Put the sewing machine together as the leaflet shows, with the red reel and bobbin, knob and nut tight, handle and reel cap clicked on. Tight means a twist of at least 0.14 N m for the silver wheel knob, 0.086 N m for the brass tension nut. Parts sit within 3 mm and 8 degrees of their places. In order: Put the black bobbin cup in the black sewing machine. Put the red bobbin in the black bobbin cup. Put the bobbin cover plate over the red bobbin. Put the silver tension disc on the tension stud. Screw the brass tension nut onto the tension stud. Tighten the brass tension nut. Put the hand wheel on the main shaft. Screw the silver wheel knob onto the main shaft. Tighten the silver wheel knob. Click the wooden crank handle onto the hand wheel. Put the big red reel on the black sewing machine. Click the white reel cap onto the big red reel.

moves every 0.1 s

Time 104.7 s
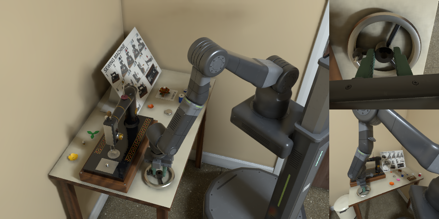C542 R492802487500600500597500475032e533661494

R501472505499502500500
R502464513498506498500
R504460523498513495500
R506463534496519493500
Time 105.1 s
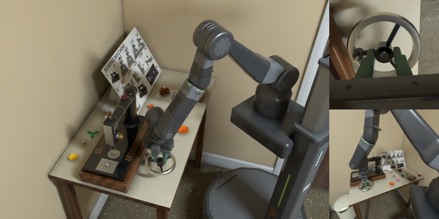C542 R494787494505600497592494461032e537650501

R507468544494525490500
R507473550492528488500
R507477551490529488500
R507480550488529488500
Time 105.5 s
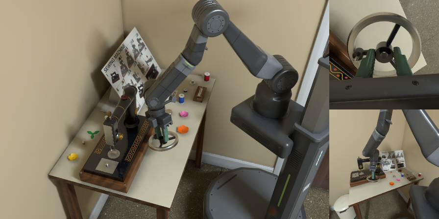C542 R497776516518596478565472429032e536641522

R506482550486529489500
R504484550484528490500
R503484551481526490500
R501483552478524492500
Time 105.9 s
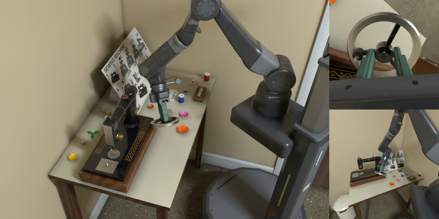C542 R498770538516583446526444422032e534640548

R499482553476523494500
R496481554475521496500
R492479555474520497500
R485478553472519499500
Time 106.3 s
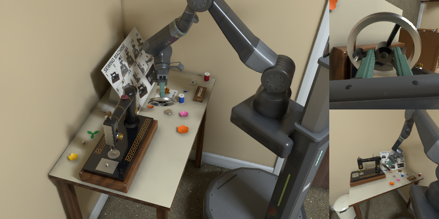C542 R494761562498554416499416446032e534647578

R476477550471518502500
R467477542472515504500
R460477533474513505500
R459480521478510506500
